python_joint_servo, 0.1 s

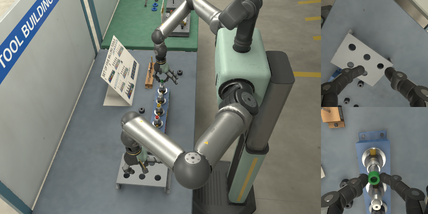R joints 94 65 -117 117 -68 -9 -39, 417 -341 173, 0 0 -100, -100 2 0, 15, tips 0 -18 145, 23 90 139, 0 15 147, -23 90 138. L joints 121 63 -124 118 -79 9 -7, 453 350 315, 1 0 -100, 85 52 1, 32, tips 0 26 145, 23 -103 129, 0 -24 146, -23 -102 129. Torso joints 900. Base. Camera 259 891 1346, 9 -65 -75, -99 -9 -5
right.servo_j([1.636, 1.133, -2.036, 2.045, -1.192, -0.163, -0.675])
right.gripper.move(0.015)
right.move_thumb(0.000, -0.018, 0.145)
right.move_index(0.023, 0.090, 0.139)
right.move_middle(0.000, 0.015, 0.147)
right.move_ring(-0.023, 0.090, 0.138)
left.servo_j([2.118, 1.100, -2.158, 2.056, -1.371, 0.161, -0.120])
left.gripper.move(0.032)
left.move_thumb(0.000, 0.026, 0.145)
left.move_index(0.023, -0.103, 0.129)
left.move_middle(0.000, -0.024, 0.146)
left.move_ring(-0.023, -0.102, 0.129)
torso.move(0.900)
base.move(0.000, 0.000, 0.000)

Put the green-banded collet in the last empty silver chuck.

right.servo_j([1.629, 1.132, -2.038, 2.040, -1.185, -0.167, -0.681])
right.gripper.move(0.000)
right.move_thumb(0.000, -0.014, 0.144)
right.move_index(0.023, 0.089, 0.140)
right.move_middle(0.000, 0.008, 0.144)
left.move_index(0.023, -0.103, 0.128)
